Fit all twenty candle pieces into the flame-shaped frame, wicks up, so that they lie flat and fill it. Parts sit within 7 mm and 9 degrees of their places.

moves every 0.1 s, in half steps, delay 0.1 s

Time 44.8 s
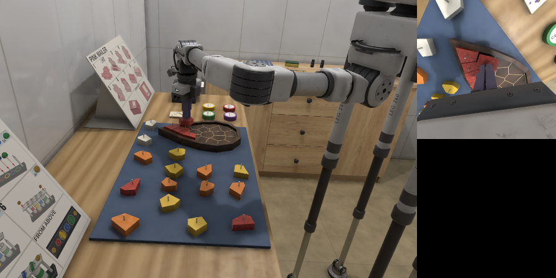C529 R485617503500600500554500584002e527557423

R500508498
R498512500
R498518500
R496516500
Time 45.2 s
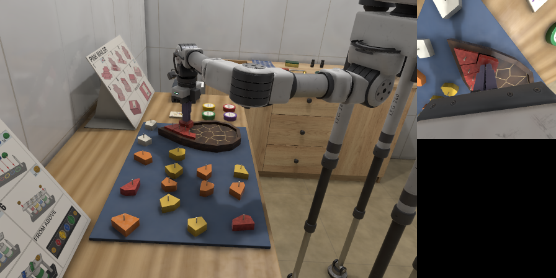C529 R485620503500600500554500584002e527559423

R496512500500500500511
hold
hold
hold
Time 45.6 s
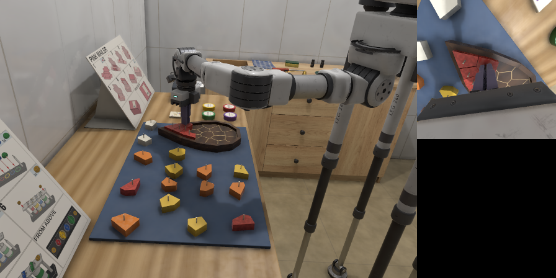C529 R484622503500600500554500584011e527560423

hold
hold
R500486500
R500472498
R500466492500498500500
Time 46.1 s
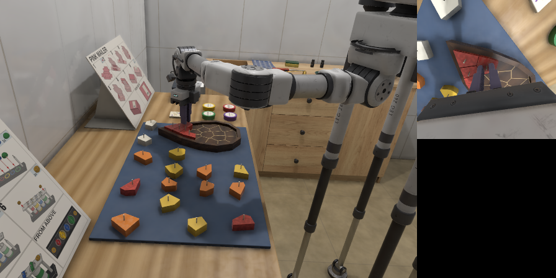C529 R484620503500600500554500584013e527559423

R499472482500496500508
R496480460500492500500
R496490438500488500500
R495496410500482500500
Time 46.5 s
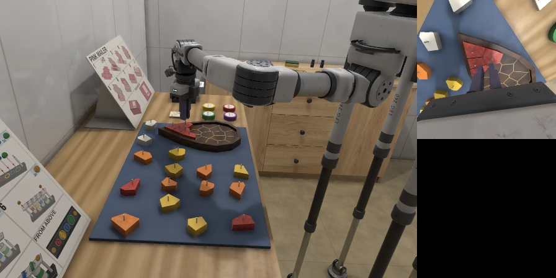C529 R484615497500600500551500586013e528556419

R494500390500478500500
R494500382500476500500
R492500382500478498500
R492500382500478498500e552506434
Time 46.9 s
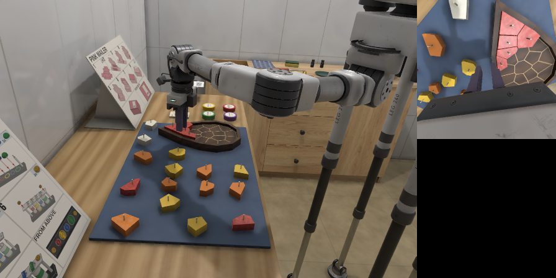C529 R483615473499600500536500593021e537556404

R493500380500476500500e554506438
R494500382500476500500e556504442
R492500382498476500500
R492506382498478500500
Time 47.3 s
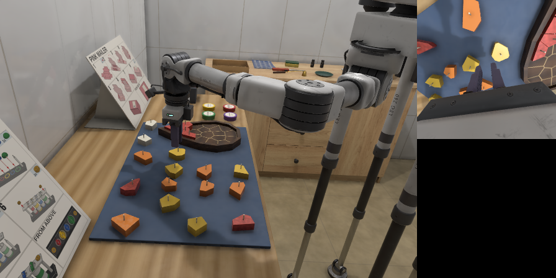C529 R481615448500600501519499598021e549557390

R492512384500478500500
R494518402500480500500
R495522424498486500500
R498524452498492500500
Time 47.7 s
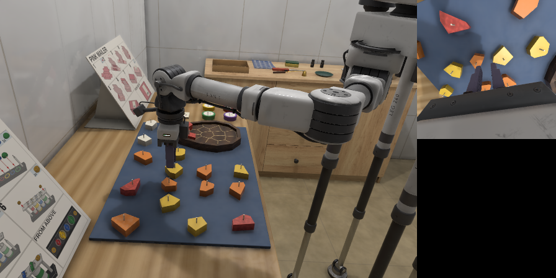C529 R480618425500600500504500600021e559558382

R499520474500494500500
R500514490
hold
R500502500
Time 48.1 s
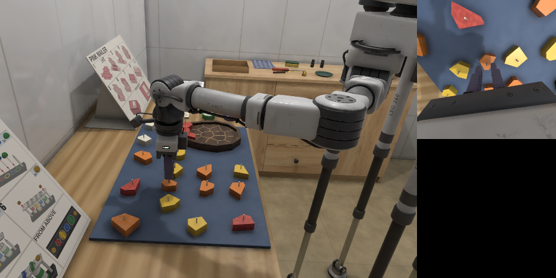C529 R480621419500600500501500600021e561560380

hold
hold
R500514500
R500524500
R500524500
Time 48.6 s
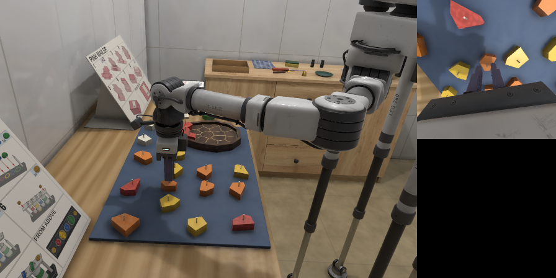C529 R480623419500600500501500600021e561560380

R498516500
hold
R500502502
R500500500500500500479
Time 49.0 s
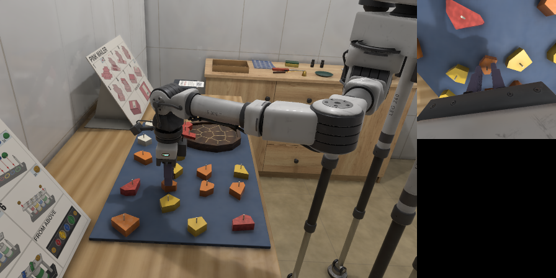C529 R479626419500600500501500600021e561562380

R500500500
hold
hold
hold
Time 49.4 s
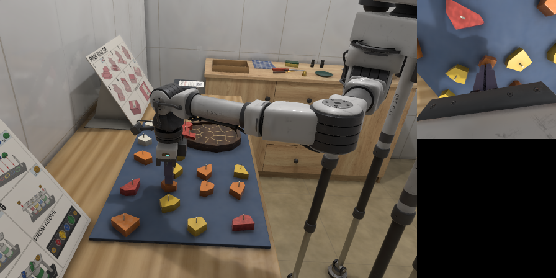C529 R479626420500600500501500600002e561562380

hold
R500484500
R500466502
R502448508500498500500
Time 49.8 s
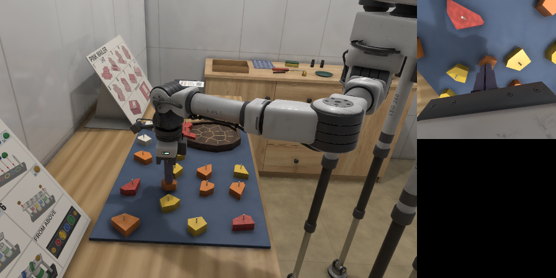C529 R479624420500600500501500600002e561562380

R505440518500496500500
R510444540500492500500
R514458564500486500500
R519476589500480498500
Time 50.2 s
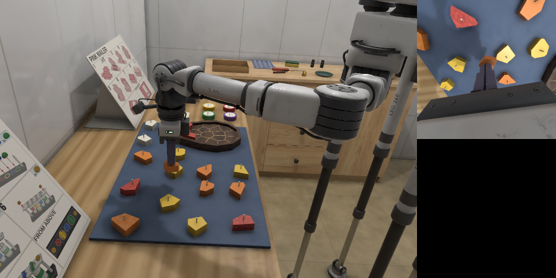C529 R481612426499600500496500600002e560556381

R522488609500476498500
R525496619500474500500
R527498621500474500500
R527500621500474500500
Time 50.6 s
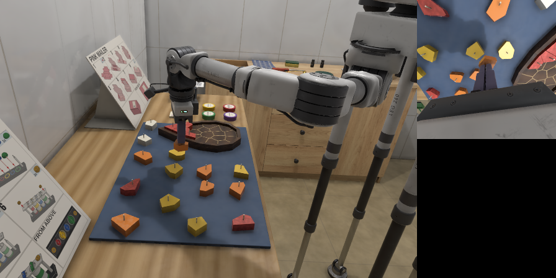C529 R486610449500600499478500598002e553552387

R525500621502474500500
R527500619502474500500
R526500615500474498500
R522504599500478498500
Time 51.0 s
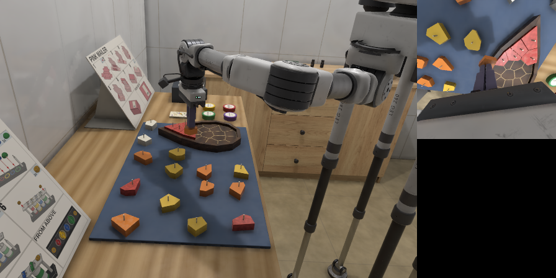C529 R491610475500600500460500592002e543550398

R515510577502484500500e466508547
R510518548502488500500e479514529
R507522526e489514514
R502520512500498500500
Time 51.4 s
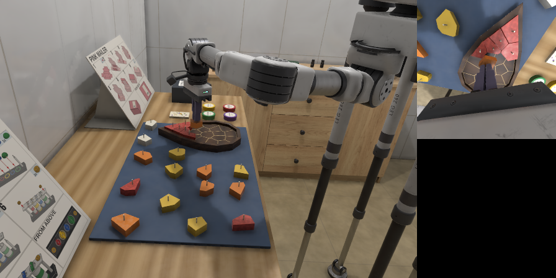C529 R494613490500600500449500586002e535551409

R500514504
R500508500
R500504498
hold
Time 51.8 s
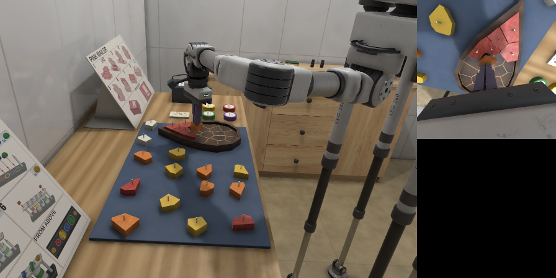C529 R495615491500600500449500586002e534552410

hold
R500500500
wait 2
R500504502
R498508502
R498514502
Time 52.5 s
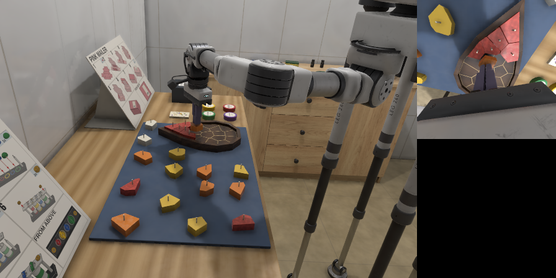C529 R495616491500600500449500586002e534553410

R500520500
R498524498
R498522498
R498516500
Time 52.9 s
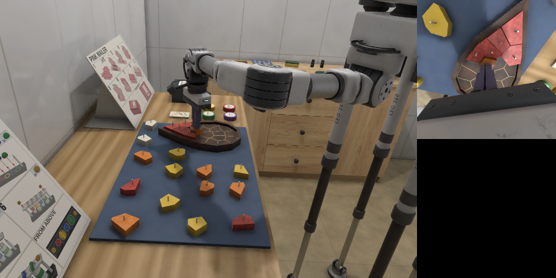C529 R494621491500600500449500586002e533555410

R498510500500500500511
hold
R500502500
hold
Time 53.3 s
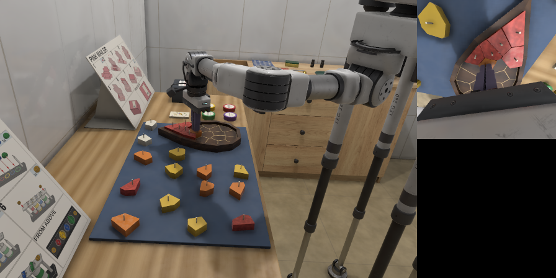C529 R494622491500600500449500586002e533556410

hold
hold
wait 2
R500486500
R498472498
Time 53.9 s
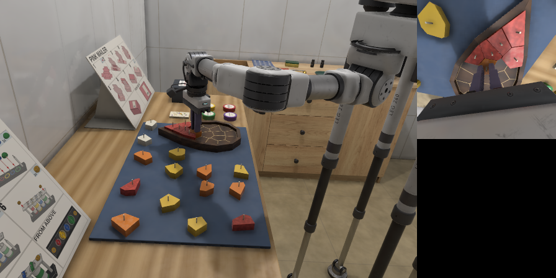C529 R494622491500600500449500586013e533556410

R494466494500502502500
R488470488500504500508
R473480475500510500500
R458490460500516500500
